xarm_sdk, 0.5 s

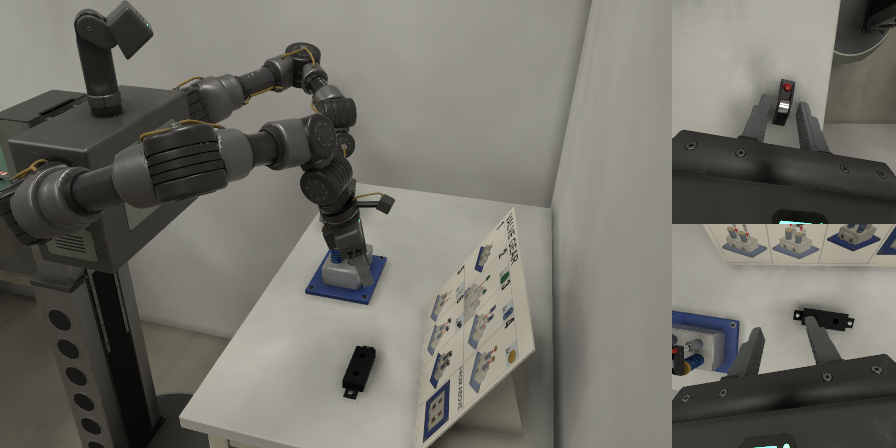R 617 -64 183, 32 12 -94, 36 -93 0, 50. L 405 366 26, -5 -24 -97, -98 18 0, 32. Base. Camera 848 -981 830, -26 83 -50, 95 30 0
right.set_servo_cartesian([617.0, -64.2, 182.8, -179.9, -20.2, 20.9])
right.set_gripper_position(389)
left.set_servo_cartesian([405.2, 365.7, 25.8, 179.8, -13.9, -100.5])
left.set_gripper_position(248)
base.move(0.0, 0.0, 0.0)

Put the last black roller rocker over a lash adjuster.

right.set_servo_cartesian([616.8, -64.5, 182.5, -179.9, -20.1, 20.9])
left.set_servo_cartesian([405.3, 365.6, 21.2, 179.9, -13.9, -100.6])
left.set_gripper_position(0)
